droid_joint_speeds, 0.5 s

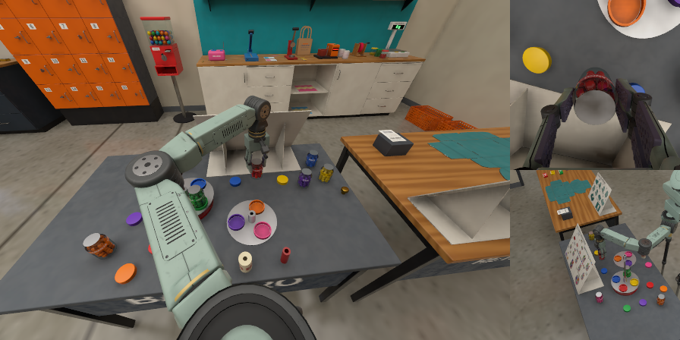R joints -36 96 84 87 84 97 112, 785 -74 879, 0 0 -100, -29 96 0, 54. Torso joints 618. Base. Camera 239 -9 1354, 73 -8 -68, -11 -99 0

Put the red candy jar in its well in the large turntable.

[-0.27, 0.17, -0.07, -0.21, -0.13, 0.12, 0.44, 0.62, 0.000, 0.000, 0.000, 0.000]
